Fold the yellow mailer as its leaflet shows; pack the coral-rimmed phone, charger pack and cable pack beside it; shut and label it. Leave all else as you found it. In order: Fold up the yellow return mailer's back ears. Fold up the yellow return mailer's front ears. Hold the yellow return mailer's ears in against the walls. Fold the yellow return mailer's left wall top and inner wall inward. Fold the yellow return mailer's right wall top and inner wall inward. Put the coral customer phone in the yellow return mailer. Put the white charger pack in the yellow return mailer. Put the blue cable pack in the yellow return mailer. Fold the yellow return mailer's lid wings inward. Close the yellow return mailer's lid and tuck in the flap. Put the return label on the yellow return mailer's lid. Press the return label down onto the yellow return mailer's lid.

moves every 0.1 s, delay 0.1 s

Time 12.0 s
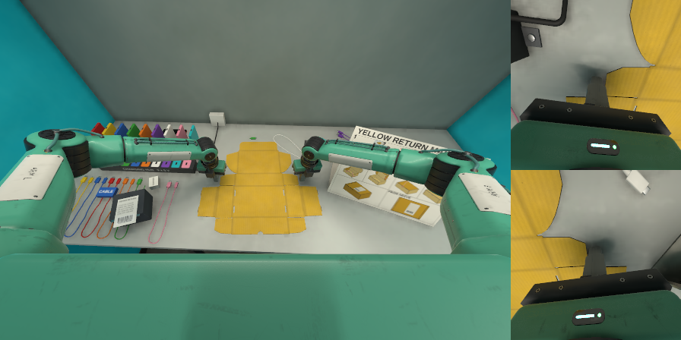C556 R550683361499600500599500511000e617593305 L449684359500600500599500490000e383584313 E500555

R494500499 L506500499500500499500
R493499499 L508500499
R494495499 L506496499
R496491499501500500500e499494503 L504491498501500499500
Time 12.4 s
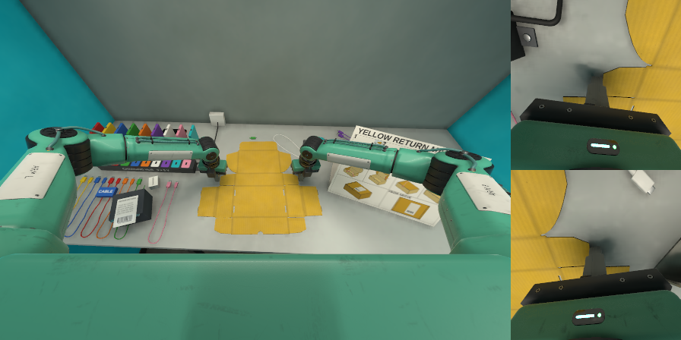C556 R548683360500600500599500511000e616593306 L451683358500600500599500490000e384583314 E500555

R497487499507500501500 L503486499507500499500
R495485499513499503500 L504485499513500498500
R494486498516500505500 L506486498516500495500
R493487498516501508500 L507487498516500492500
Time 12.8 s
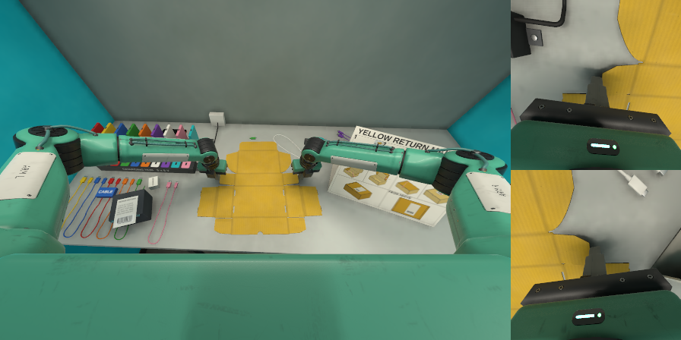C556 R547678360498599512599501511000e619591304 L452679358501599513600500490000e381581312 E500555

R491488499515501510500 L509489499516499490500
R489489499513503511500 L510490499514497489500
R488490498508508512500 L511490498508492488500e489506489
R488491498503511513500 L511491498502489487500
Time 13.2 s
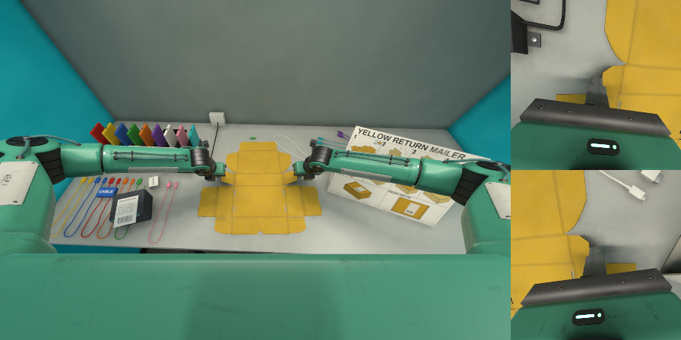C556 R544674361486593533599512507000e627591297 L455674359513593534599488494000e373582307 E500555

R487493498500509514500 L513493498499491486500
R485494499499505516500 L515494499499494484500
R482494499497500515500e502499499 L517494499497500485500
R480495498495496512500 L520495498496505488500
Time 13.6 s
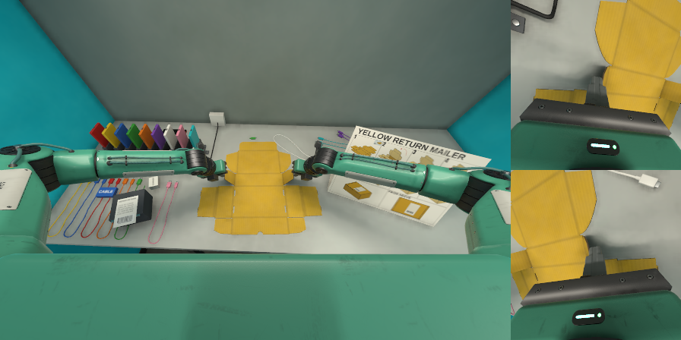C556 R539671360470589535594533497000e629594292 L460671358529589535594468505000e369585302 E500555

R475499499494494505500 L525499499495506494500e515495515
R472504500493494499500 L529505499493506501500e527497523
R471511499492495494500 L529510500492505506500e536501527
R475515499492497492500 L526514499492503508500
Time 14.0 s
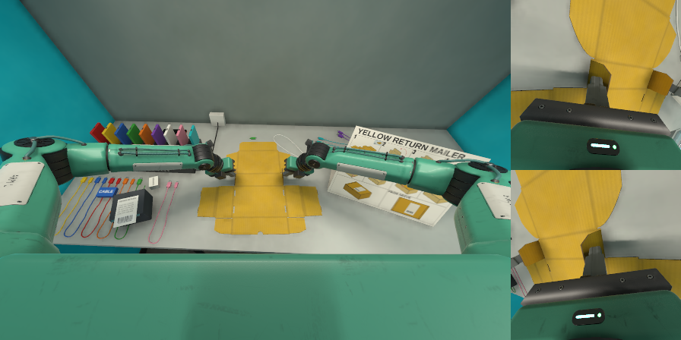C556 R528672360464590523593537500000e624594298 L472672358536590524593463500000e375584307 E500555

R480517498494498492500 L520516498493502508500
R485516498495498493500 L514517498495502507500
R491512498497499496500 L508513498498501504500
R496506499 L504506499
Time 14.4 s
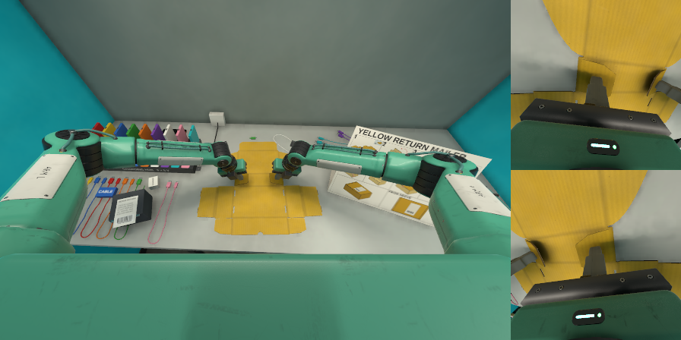C556 R520679360473595513596527501000e612597306 L479679358526595514596473500000e388586315 E500555

R504493499500500500500 L497492499499500499500
R511480499499499501500 L489480499498500499500
R524475500497499499500 L476475499497501502500e483480497
R535477497496499495500 L465478497496501505500e480478495
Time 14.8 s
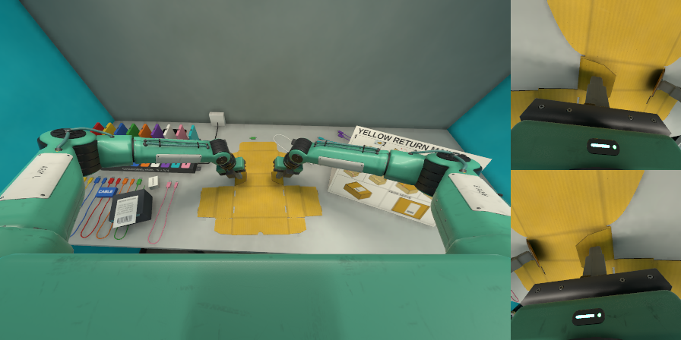C556 R523675360473596511596527501000e613595306 L476675358526596512596473501000e387585315 E500555

R536486483497498494500 L463487484497502506500e478484491
R533496468497497494500 L466496468498503506500e476490487
R527501457497497493500 L473501457498503507500e481495488
R521502452498497493500 L478503452498503507500e485498489
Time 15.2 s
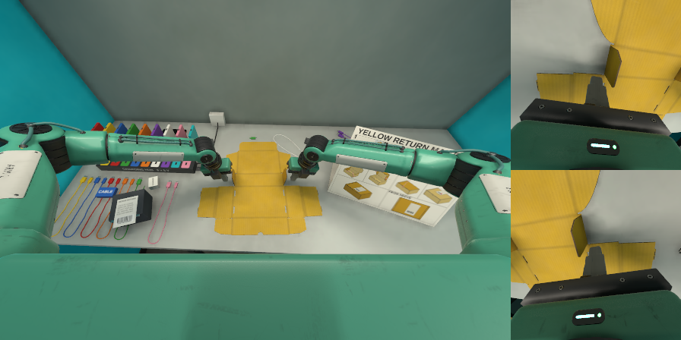C556 R538670351481598506598518503000e623589301 L461671348518598508598482498000e377577311 E500555

R518504451498497493500 L482505451497503507500e487500490
R516505451498497494500 L484505451497503506500e489500491
R515505451498497494500 L484505450498504506500
R515505451497497494500e511498488 L485506451498504507500
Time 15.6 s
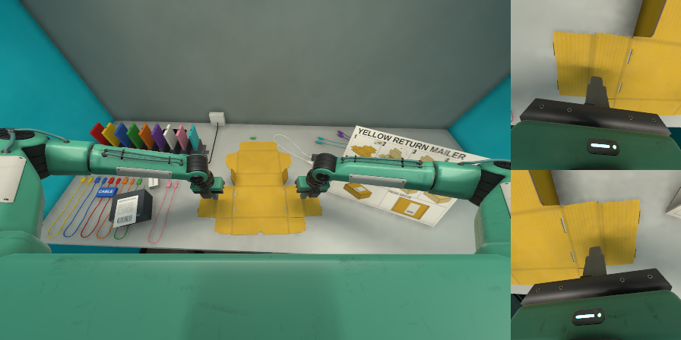C556 R546672330491600503599509507000e631587294 L454673328509600503599491494000e370576306 E500555

R513507452497497494500e509500489 L486509453498503506500
R510511458498497495500e505505490 L490512458498502505500
R504517469499498497500e500509494 L495517469
R499519481 L501519481
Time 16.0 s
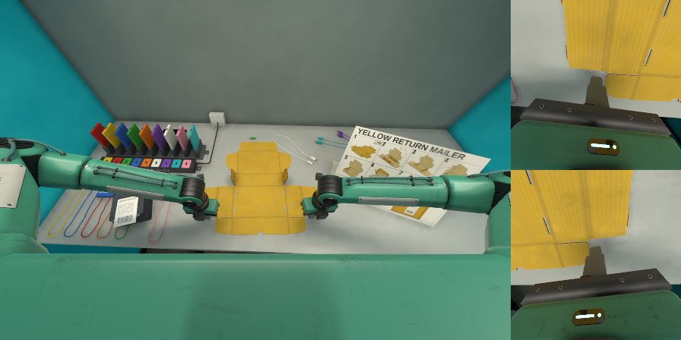C556 R551677311499600500599501511000e635588289 L449678309501600501600499490000e367580303 E500555

R498512492 L502512492
L501504498
hold
L500499498
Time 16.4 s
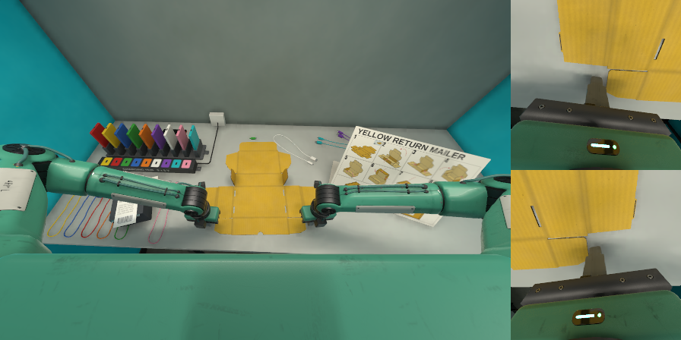C556 R550682308499600500599501511000e634591287 L449682306500600500600500490000e368584302 E500555

L501499498
R498503499500500499500 L505502497
R496507499 L508505496499500501500
R495505499 L508504497
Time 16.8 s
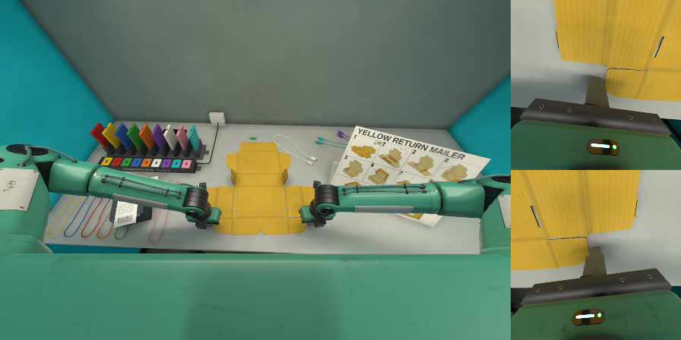C556 R550683308500600500599500512000e633593289 L451683305500600500600500490000e370585303 E500555

R495501499 L507500499500499500500
R496495499 L504495499
R496490498502500500500 L503490499502500499500
R495487499507499501500 L504488499507501499500
